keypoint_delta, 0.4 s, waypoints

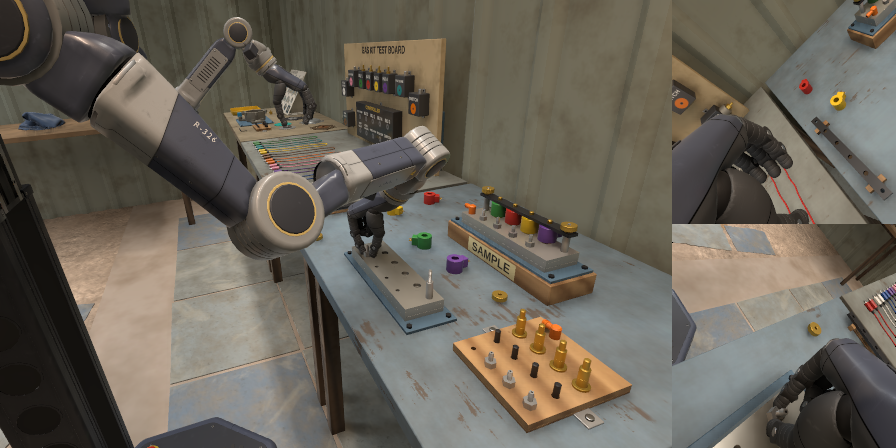R 41 379 714, 1 100 -1, -71 1 70, 2, tips 13 34 124, 16 57 125, 7 44 68, -9 40 60, -21 40 55. L -115 174 1054, 0 100 0, -99 0 -15, 39, tips 15 -20 124, 21 -75 125, 4 -74 125, -12 -75 122, -27 -77 109. Base. Camera 425, -2 41 91, 100 5 0

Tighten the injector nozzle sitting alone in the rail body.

R501500500481499499516499503t504517495i503483493m500500495r499501497l500501497 L499500502501499497500499498t500500500i500500500m500500500l500500500 B500500500
